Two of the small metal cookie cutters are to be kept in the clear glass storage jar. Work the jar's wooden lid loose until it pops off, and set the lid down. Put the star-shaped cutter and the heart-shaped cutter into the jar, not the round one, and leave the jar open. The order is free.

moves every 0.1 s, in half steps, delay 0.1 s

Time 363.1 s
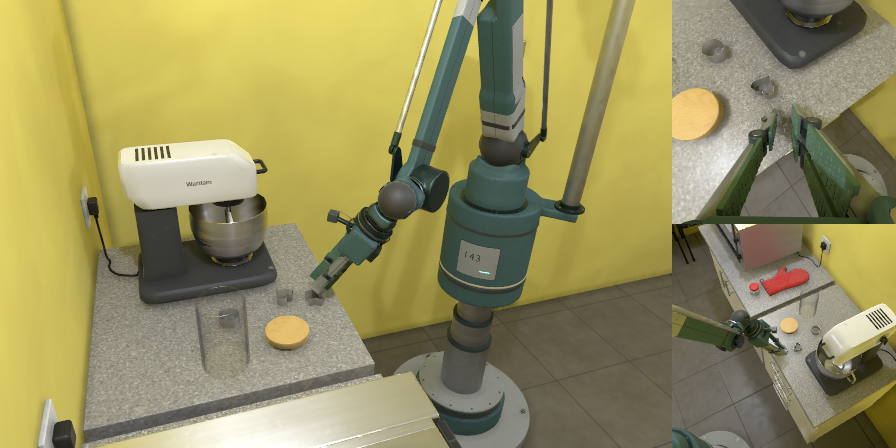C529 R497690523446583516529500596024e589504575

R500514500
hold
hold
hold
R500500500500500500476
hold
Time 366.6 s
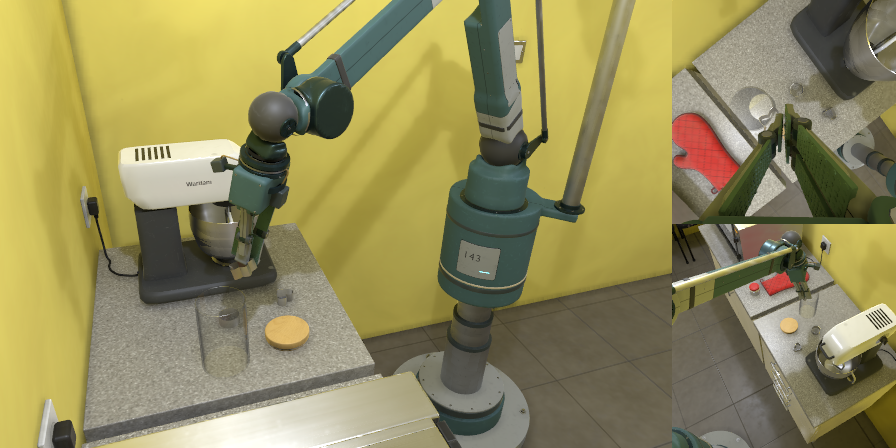C529 R458642476480597511535497594002e579507574

R456506445487502472500
R464518457490500480500
R475526471493500490500
R487520485496500498500
hold
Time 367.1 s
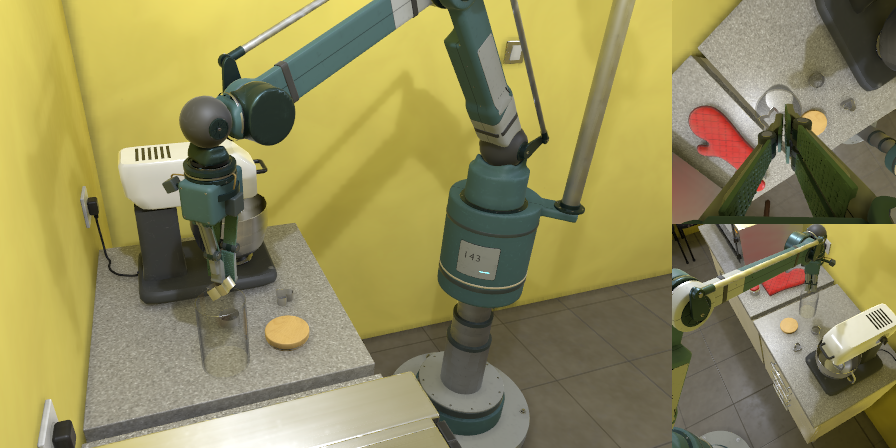C529 R449646464499600504535497594002e562520564

hold
R500520500
R502542499
R502558499
R502566499
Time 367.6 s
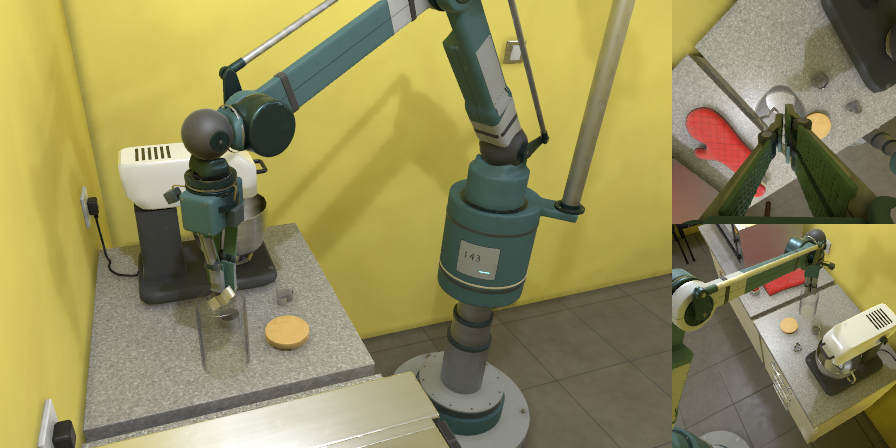C529 R449652464498600503535498594002e561521564

R500570500
R500570500
R499564498
R499560496
R498556494
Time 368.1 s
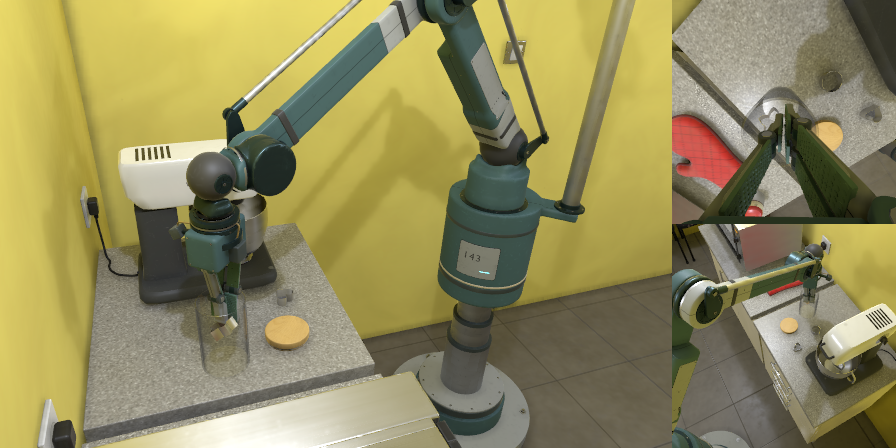C529 R449673464498600503535498594002e555528558

R495554494
R496546495
R496538495
R498530497
R498526497
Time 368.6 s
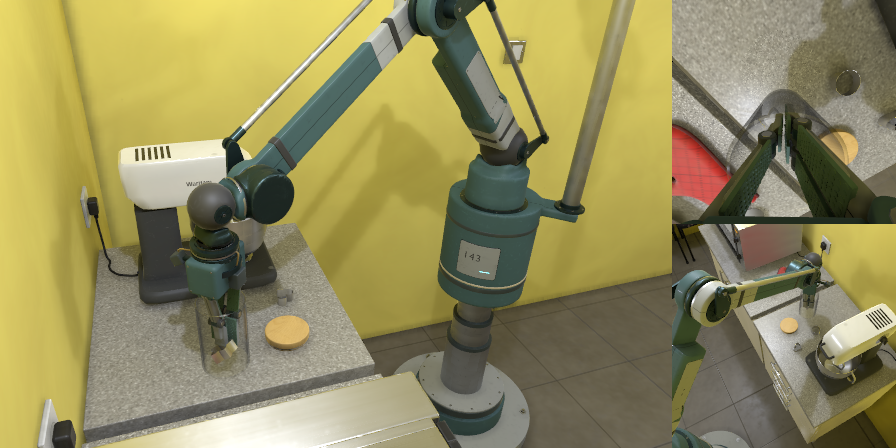C529 R448684462499600503535497594002e552533555

R499514498
hold
hold
hold
R500500500500500500510
R500500500500500500506
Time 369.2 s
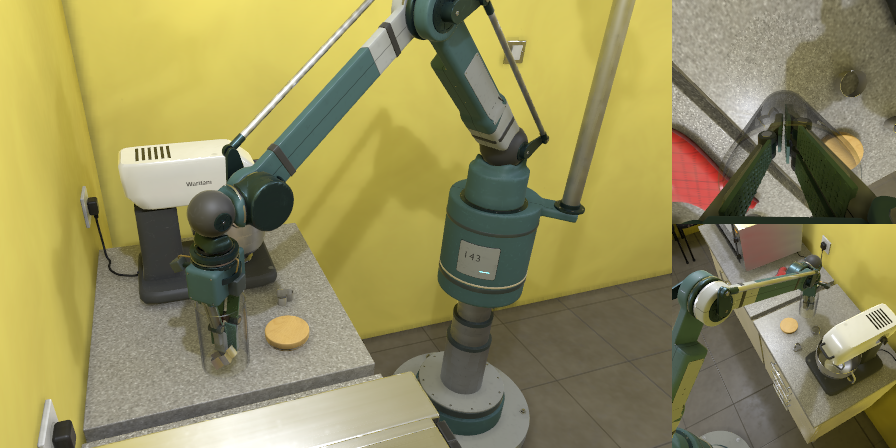C529 R448687462499600503535497594002e551535553

hold
hold
R500498500
R501484502
R502466503
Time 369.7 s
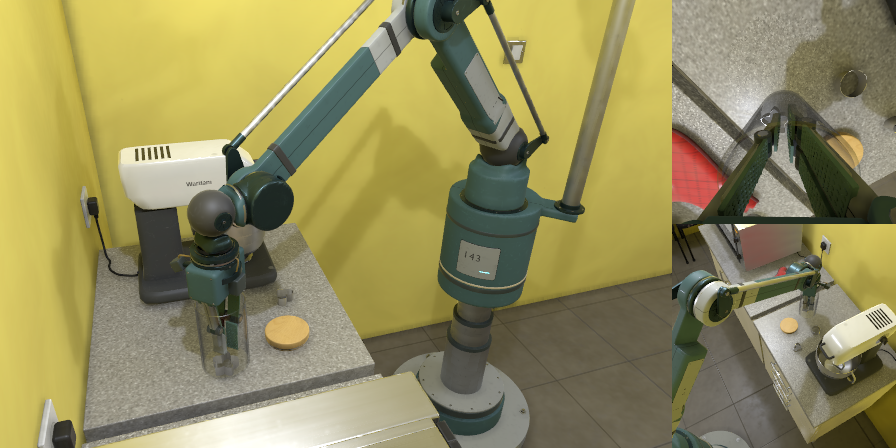C529 R448686462498600503535498594012e551534554

R505448506
R503438508
R504430509
R504428505
R502420503
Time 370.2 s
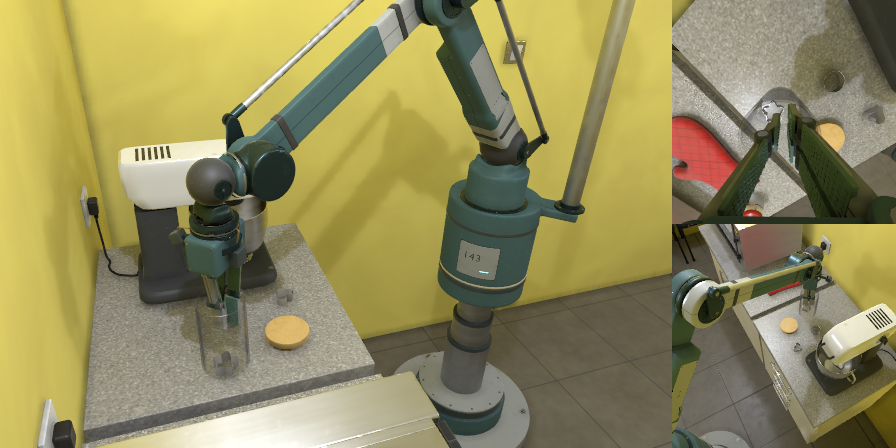C529 R449670464499600503535497594012e555528558

R501414502
R500426500
R500446500
R500472500
hold
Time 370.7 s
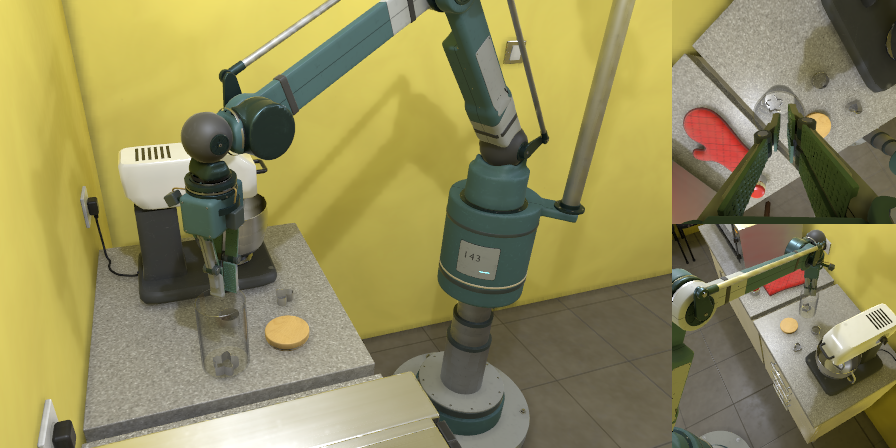C529 R449651464499600503535497594012e561521563

hold
hold
R510496520499496506540
R520492542498492511540
R535486566497486520540
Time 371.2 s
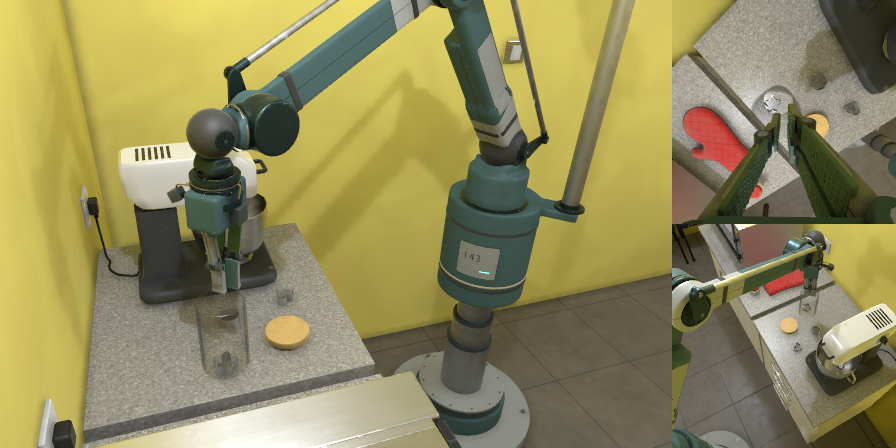C529 R451651467496600503533499594012e563519565

R540490580499480526540
R546498588500478527540
R541518584501478526528
R539538578504478526500
R538554574504478526500
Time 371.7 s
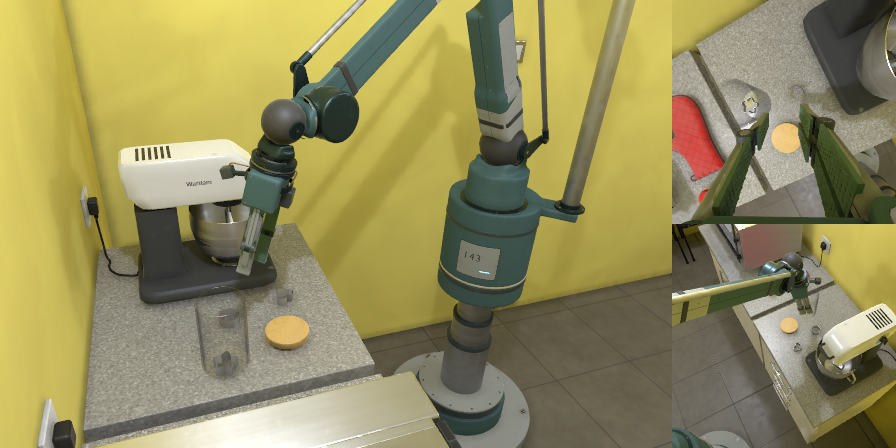C529 R461652489472596497514507599052e582503583

R536564570506478525500
R535566573508478524500
R535566569508478524500
R533568567508480521500
R530572559506486515500
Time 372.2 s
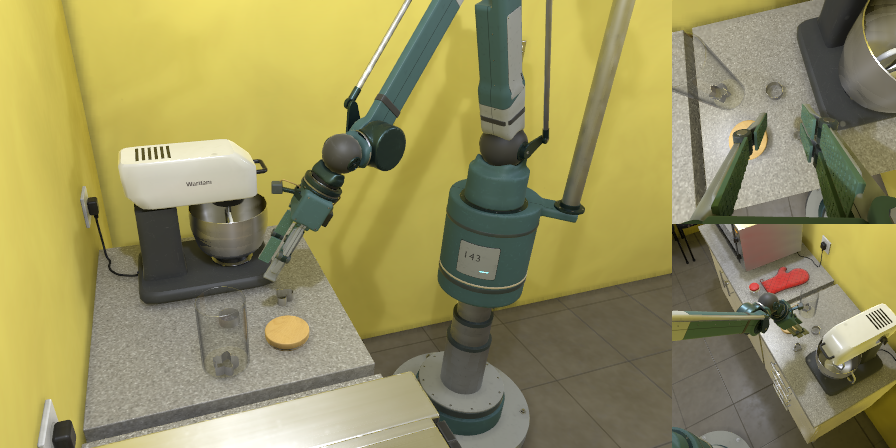C529 R472672511447585491488503599058e590498590

R525574551504492509500
R520562538504496502500
R512544523
R505524511
hold
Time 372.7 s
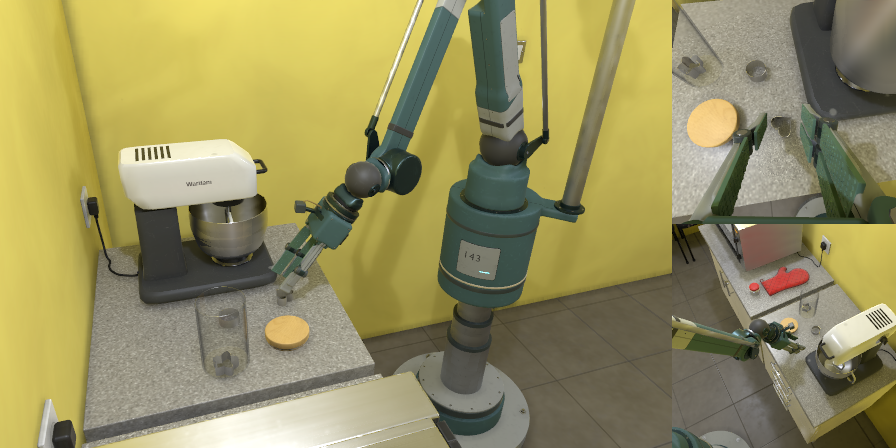C529 R477685520443581489483501598058e584501586

hold
R500500500
R500502500502500499460
R500504503500500500460
R498506504500500500460
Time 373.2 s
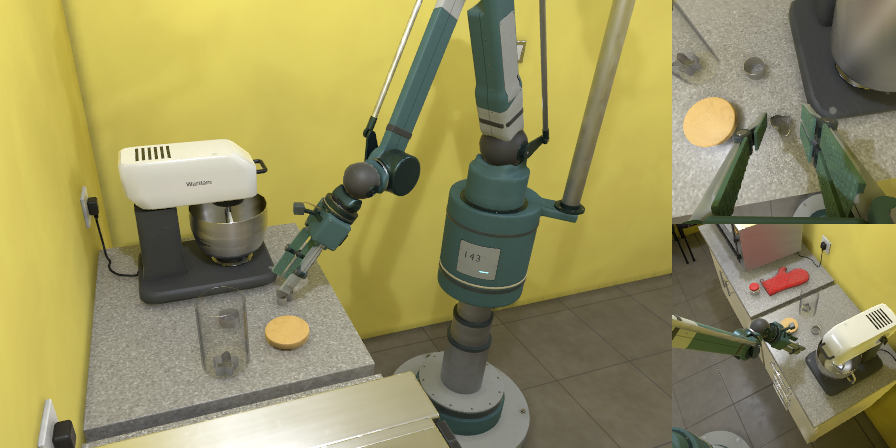C529 R477686520444582490483500599058e583502585

R497508507
R497508507500502500460
R497508507
R497508507502500499500
R496508508
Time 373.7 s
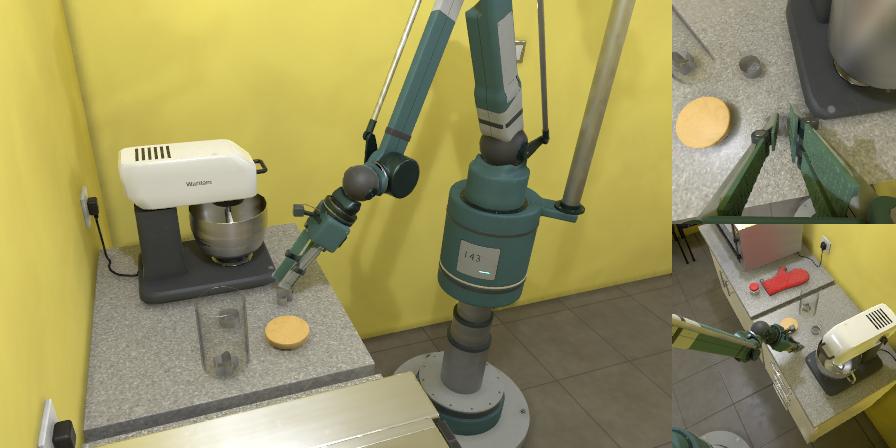C529 R476688522444582490484500599013e582503584

R497508507
R498512504
R500514503
R498518501
R500518500
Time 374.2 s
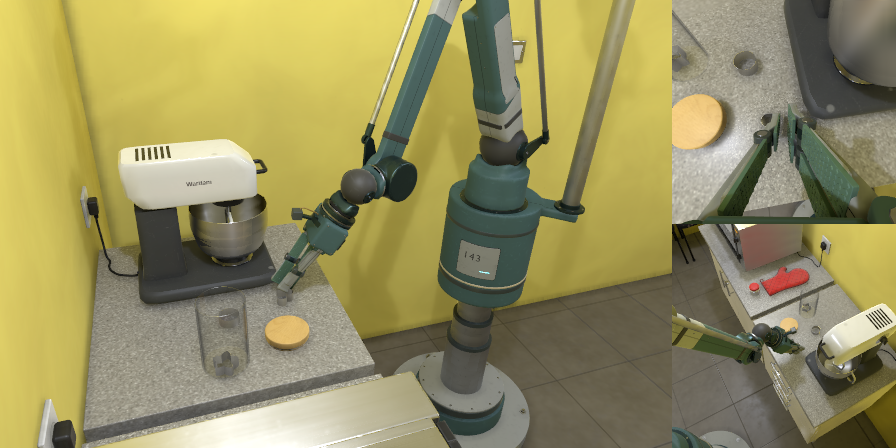C529 R475692523444582491484500599013e579504583

R500512500
hold
hold
hold
R500500500500500500487
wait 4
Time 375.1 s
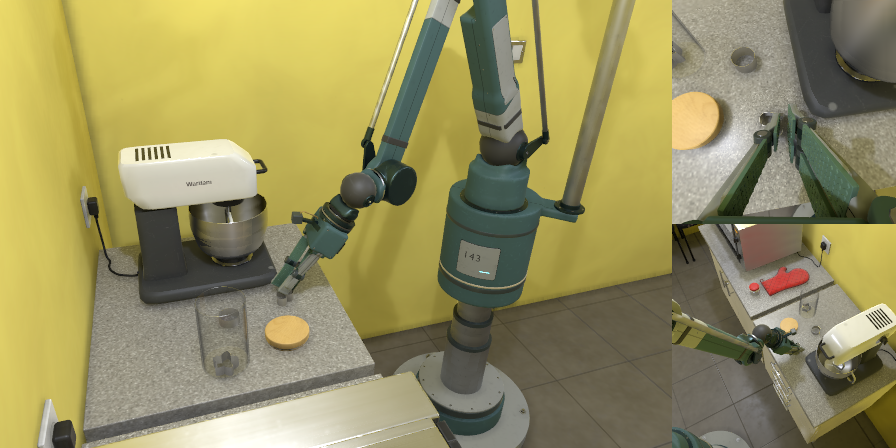C529 R475694523444582491484500599013e577505581

hold
hold
hold
hold
hold
R500482500
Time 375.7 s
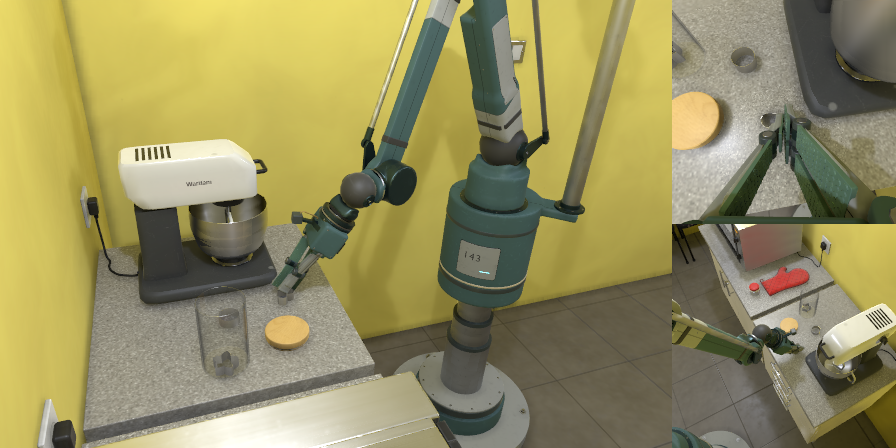C529 R475694523444582491484500599000e577505581

R498460497
R495434486
R489420474500500500500
R480414458499500498500
R471418442499498498500
